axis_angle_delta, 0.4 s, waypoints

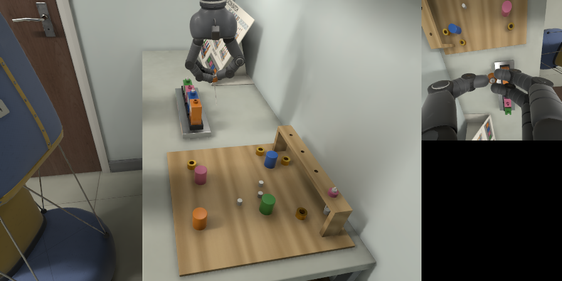R 702 86 211, 8 2 -100, -99 -9 -8, 5, tips 0 -17 159, 15 13 161, -15 9 160. Base. Camera 739 -586 531, -4 78 -62, 99 9 5

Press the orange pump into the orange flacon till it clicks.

position: -5.0 4.5 -0.6; rotation: -0.13 0.39 0.91 11.0; gripper: 0.0; thumb: 0.0 0.5 -0.2; index: 0.0 -0.6 -0.3; middle: 0.0 -0.2 -0.1
